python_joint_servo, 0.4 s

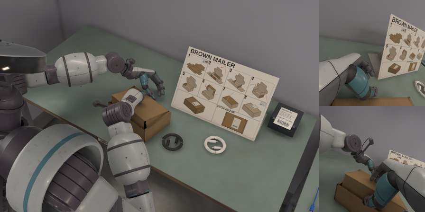R joints 35 19 -39 124 -8 -74 53, 637 19 917, 35 23 -91, 94 -6 35, 57, tips 22 18 153, 30 93 154, 6 98 154. L joints 68 31 -58 80 75 -43 46, 811 -5 867, -21 -74 -64, -97 9 22, 37, tips 21 -29 153, 29 -87 154, 6 -87 154. Torso joints 502. Base. Camera -244 -621 2053, 60 34 -72, 53 -85 3
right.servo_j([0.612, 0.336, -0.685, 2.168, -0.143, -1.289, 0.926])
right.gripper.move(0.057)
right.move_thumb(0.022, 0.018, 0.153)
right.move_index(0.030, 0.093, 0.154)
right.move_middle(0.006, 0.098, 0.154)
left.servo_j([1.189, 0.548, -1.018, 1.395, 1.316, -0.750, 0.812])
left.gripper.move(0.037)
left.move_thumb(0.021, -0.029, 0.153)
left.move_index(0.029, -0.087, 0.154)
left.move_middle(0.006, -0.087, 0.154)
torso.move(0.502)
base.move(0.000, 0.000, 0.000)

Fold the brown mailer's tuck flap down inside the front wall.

right.servo_j([0.590, 0.395, -0.642, 2.279, -0.099, -1.334, 0.900])
right.gripper.move(0.046)
right.move_thumb(0.022, 0.027, 0.153)
right.move_index(0.030, 0.090, 0.154)
right.move_middle(0.006, 0.093, 0.154)
left.servo_j([1.210, 0.602, -1.018, 1.556, 1.093, -0.780, 1.058])
left.gripper.move(0.039)
left.move_thumb(0.021, -0.028, 0.153)
